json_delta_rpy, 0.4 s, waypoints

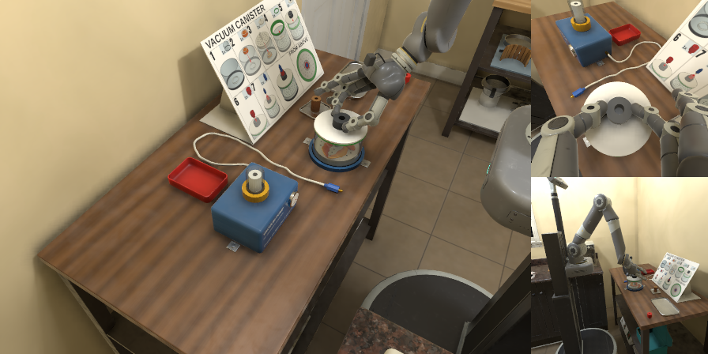R 499 -53 122, 47 54 -70, 78 -62 4, 37, tips 0 -32 175, 30 95 176, 0 28 177, -30 99 175. Base. Camera 246 751 776, 35 -59 -73, -86 -51 0

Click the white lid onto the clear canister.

{"arm": {"position": {"x": -0.4, "y": -0.5, "z": -3.6}, "grip": 0.26, "thumb": {"thumb_x": 0.0, "thumb_y": -2.0, "thumb_z": 0.1}, "index": {"index_x": 0.0, "index_y": -0.1, "index_z": 0.1}, "middle": {"middle_x": 0.0, "middle_y": 2.0, "middle_z": 0.1}, "ring": {"ring_x": 0.0, "ring_y": -0.2, "ring_z": 0.1}}}
